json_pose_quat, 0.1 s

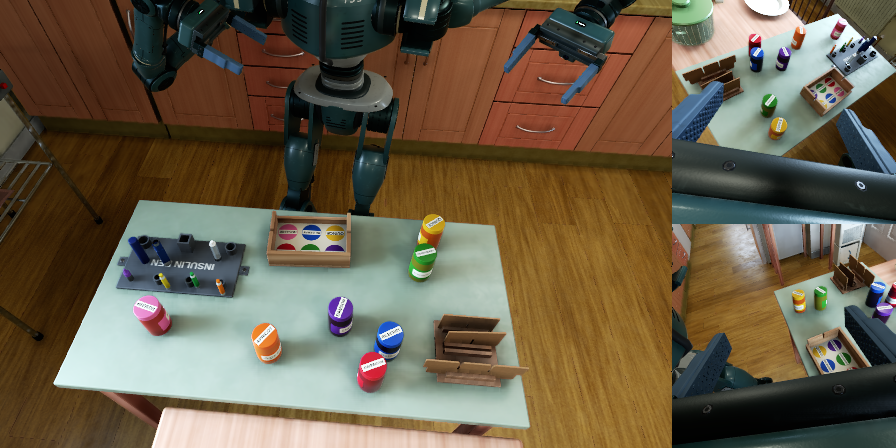R 348 -95 433, 3 92 -40, 100 -1 5, 110. L 310 453 451, 70 -46 -54, -55 -84 1, 110. Base. Camera 1059 277 909, -58 -15 -80, -27 96 1
{"right": {"position": [0.348, -0.095, 0.433], "rotation": [0.373, -0.585, -0.596, -0.404], "gripper": 0.110}, "left": {"position": [0.310, 0.453, 0.451], "rotation": [0.141, 0.841, -0.248, 0.459], "gripper": 0.110}, "base": [0.000, 0.000, 0.000]}

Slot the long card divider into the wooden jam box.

{"right": {"position": [0.349, -0.095, 0.433]}, "base": [0.015, 0.033, -0.028]}
